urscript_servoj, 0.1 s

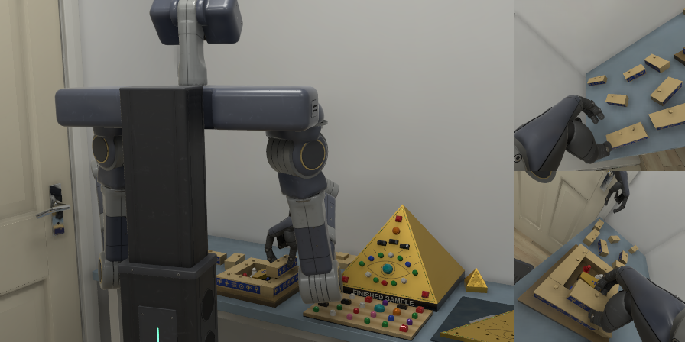R joints 38 13 -44 108 44 -98 -55, 381 -91 879, -1 0 -100, 25 97 0, 29, tips 15 24 124, 24 68 125, 6 69 125, -10 43 56, -22 42 51. L joints 65 8 -26 124 25 -99 -27, 372 342 933, 0 0 -100, -100 0 0, 42, tips 14 -18 124, 24 -75 125, 6 -75 126, -10 -41 66, -22 -39 60. Torso joints 609. Base. Camera -1164 -520 1423, 94 30 -18, 30 -95 -2
servoj([0.6643, 0.2281, -0.7754, 1.8828, 0.7655, -1.7149, -0.9564]) # right
rq_move(177) # right
set_thumb([0.015, 0.024, 0.124]) # right
set_index([0.024, 0.068, 0.125]) # right
set_middle([0.006, 0.069, 0.125]) # right
set_ring([-0.010, 0.043, 0.056]) # right
set_little([-0.022, 0.042, 0.051]) # right
servoj([1.1261, 0.1319, -0.4549, 2.1645, 0.4443, -1.7213, -0.4627]) # left
rq_move(144) # left
set_thumb([0.014, -0.018, 0.124]) # left
set_index([0.024, -0.075, 0.125]) # left
set_middle([0.006, -0.075, 0.126]) # left
set_ring([-0.010, -0.041, 0.066]) # left
set_little([-0.022, -0.039, 0.060]) # left
set_torso([0.609])
set_base([0.000, 0.000, 0.0000])

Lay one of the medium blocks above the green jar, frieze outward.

servoj([0.6686, 0.2158, -0.7762, 1.8747, 0.7562, -1.7060, -0.9723]) # right
rq_move(217) # right
set_thumb([0.018, 0.049, 0.116]) # right
set_index([0.022, 0.055, 0.121]) # right
set_middle([0.006, 0.058, 0.121]) # right
set_ring([-0.010, 0.042, 0.056]) # right
set_little([-0.021, 0.042, 0.051]) # right
set_index([0.024, -0.074, 0.125]) # left
set_middle([0.006, -0.074, 0.126]) # left
set_ring([-0.010, -0.041, 0.065]) # left
set_little([-0.021, -0.039, 0.060]) # left
